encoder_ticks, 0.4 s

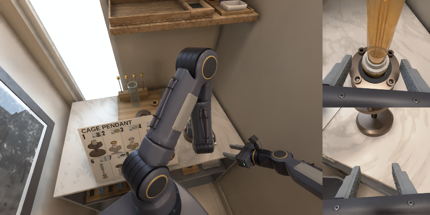R joints 1 69 26 89 3 26 -90, 471 121 838, -8 70 -71, 99 12 0, 50. L joints 4 47 2 134 -131 71 -15, 434 309 870, 58 57 -59, 70 -71 0, 78. Torso joints 531. Base. Head 54 50. Camera 19 63 1540, 38 52 -77, 81 -59 0
2060,2830,2338,3056,2083,2341,1027,50,2092,2583,2068,3570,559,2851,1874,78,531,0,0,2048,2661,2617

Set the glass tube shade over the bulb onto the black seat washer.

2060,2830,2338,3055,2083,2341,1028,50,2033,2334,2122,3612,754,2767,1669,78,531,0,0,2048,2659,2616
